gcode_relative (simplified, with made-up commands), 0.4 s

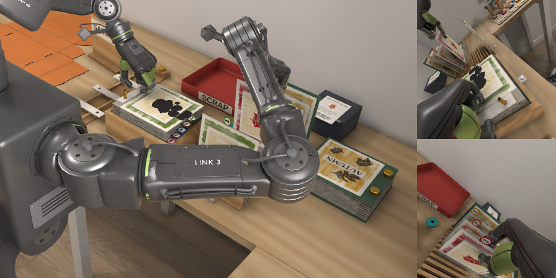R 510 -268 988, 3 -8 -100, 100 -6 4, 2, tips 15 36 124, 23 53 126, 6 54 125, -10 43 56, -22 42 51. L 466 76 877, 1 -1 -100, 0 100 -1, 18, tips 17 -24 106, 17 -70 107, 6 -43 74, -10 -40 66, -21 -39 60. Base. Camera -381 -715 1632, 66 43 -62, 59 -80 7

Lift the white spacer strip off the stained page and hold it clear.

T1 G91 G1 X0.0 Y0.0 Z0.0 A0.0 B0.0 C0.0 S0.0
T2 G91 G1 X0.0 Y-0.5 Z-5.8 A0.0 B0.0 C0.0 S18.1
